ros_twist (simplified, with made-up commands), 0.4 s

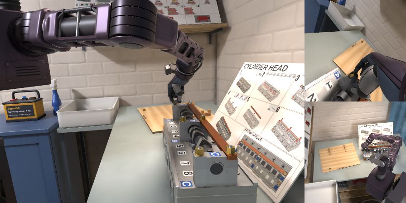R 420 -361 131, 0 0 -100, 49 87 0, 3, tips 15 27 91, 16 48 92, 5 37 58, -8 34 53, -17 33 48. Base. Camera -168 -767 294, 73 65 -21, 65 -76 -5

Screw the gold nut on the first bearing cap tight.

twist: {linear: {x: 0.000, y: 0.000, z: 0.000}, angular: {x: 0.00, y: 0.00, z: 0.00}}
gripper: {position: 0.009}
thumb: {thumb_x: -0.006, thumb_y: -0.024, thumb_z: 0.004}
index: {index_x: -0.006, index_y: 0.030, index_z: 0.006}
middle: {middle_x: 0.000, middle_y: 0.000, middle_z: 0.000}
ring: {ring_x: 0.000, ring_y: 0.000, ring_z: 0.000}
little: {little_x: 0.000, little_y: 0.000, little_z: 0.000}
cmd_vel: {linear: {x: 0.000, y: 0.000}, angular: {z: 0.000}}
